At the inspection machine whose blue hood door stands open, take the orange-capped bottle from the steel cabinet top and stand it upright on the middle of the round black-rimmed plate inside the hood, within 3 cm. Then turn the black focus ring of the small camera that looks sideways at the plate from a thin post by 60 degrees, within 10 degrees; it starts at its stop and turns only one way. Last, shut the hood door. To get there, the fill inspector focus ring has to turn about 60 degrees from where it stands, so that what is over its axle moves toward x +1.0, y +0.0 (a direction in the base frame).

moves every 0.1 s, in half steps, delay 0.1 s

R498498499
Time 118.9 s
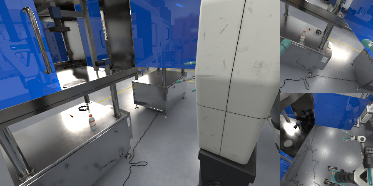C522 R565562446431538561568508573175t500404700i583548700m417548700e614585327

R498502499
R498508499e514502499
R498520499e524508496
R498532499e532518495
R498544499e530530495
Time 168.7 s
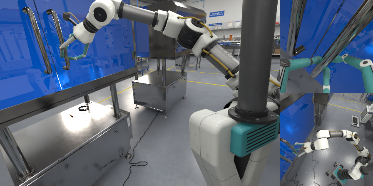C522 R411513417421552532537500593020t500484699i515508699m486508699e554500404

R493498504
hold
R500498498
hold
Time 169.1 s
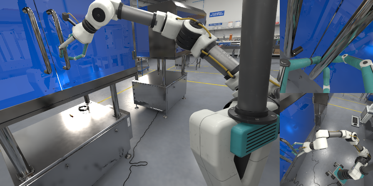C522 R410513418420552532537500593020t500484699i515508699m486508699e553501403

hold
R504494491t500496500i503502500m497502500
R505492486
R505492486t500492500i507504500m492504500
Rt500488500i510506500m489506500
Ri509505500
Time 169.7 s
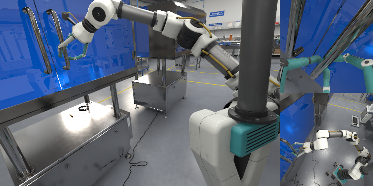C522 R411513417420551532537500593029t500479699i518511700m482511699e554501403

hold
hold
R503498495t500497500i503502500m497502500
R515490492t500492500i507504500m493504500
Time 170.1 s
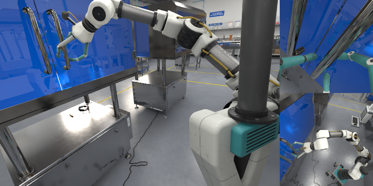C522 R411513417420551532537500593050t500468699i527516700m473516699e554500403

R530480487t500497500i502501500m497501500
R557468478t500495500i505503500m495503500
R579460469t500493500i506504500m494504500
R600462460
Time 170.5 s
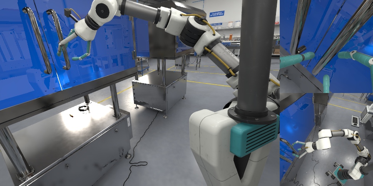C522 R416510415420551532537500593063t500462699i533519700m467519699e557498404

R612468453
R610476452
R602480453
R583486462e573472503
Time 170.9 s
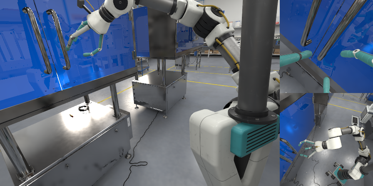C522 R430505410420551532537500593074t500456699i537522700m463522699e572491406

R565490470e554480502
R541494480
hold
hold
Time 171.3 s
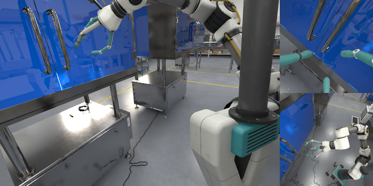C522 R443503404420551532537500593074t500456699i537522700m462522699e582487407

hold
hold
hold
hold
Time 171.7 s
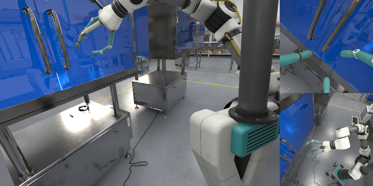C522 R443503404420551532537500593074t500456699i537522700m462522699e583487407

hold
hold
hold
hold
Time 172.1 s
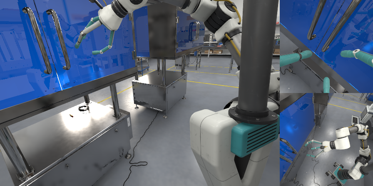C522 R443503404420551532537500593074t500456699i537522700m462522699e583487407

done
